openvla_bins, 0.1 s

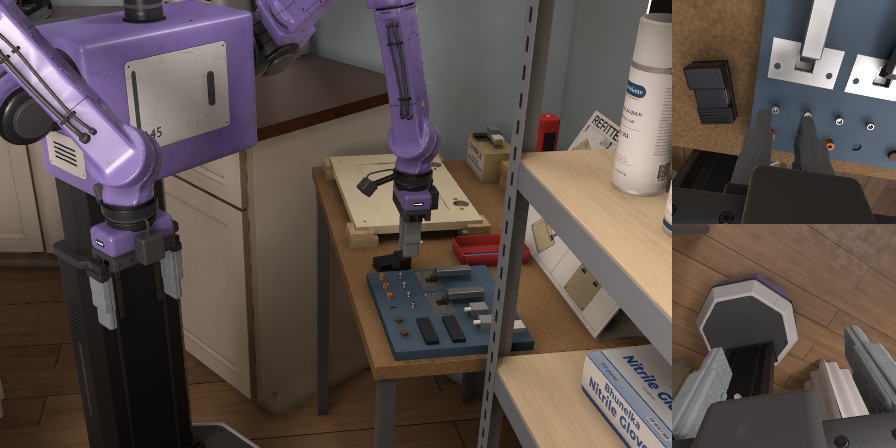R -262 105 1071, -1 90 44, -67 32 -66, 94. L 134 41 1465, -1 89 45, 15 44 -88, 21. Base. Camera 1548, 1 -90 -44

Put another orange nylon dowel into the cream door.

128 128 128 128 128 128 255 122 136 120 128 128 128 58 128 128 128
